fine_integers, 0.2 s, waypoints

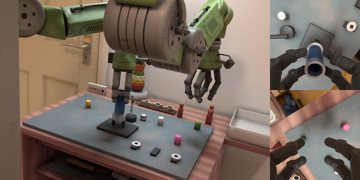R 575 -222 149, 0 0 -100, -89 45 0, 33, tips 18 -25 147, 18 25 147, -18 25 147, -18 -25 147. L 458 -1 125, 0 0 -100, -91 -41 0, 26, tips 18 21 147, 18 -21 147, -18 -21 147, -18 21 146. Base. Camera -316 -377 429, 87 37 -31, 42 -90 10
57537,-22219,14907,-16441,26745,51,3345,1842,-2475,14653,1842,2470,14682,-1842,2471,14682,-1842,-2450,14663,45815,-144,12518,26386,-17046,21,2564,1828,2056,14663,1842,-2108,14667,-1842,-2063,14697,-1842,2068,14644,0,0,0

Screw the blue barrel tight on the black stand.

57518,-22221,14913,-16441,26746,44,3322,1842,-2435,14626,1842,2505,14690,-1842,2506,14690,-1842,-2438,14691,45737,-101,12526,26744,-16445,-32,2536,1824,2054,14668,1842,-2075,14658,-1842,-2041,14694,-1842,2057,14634,9,-2,-1
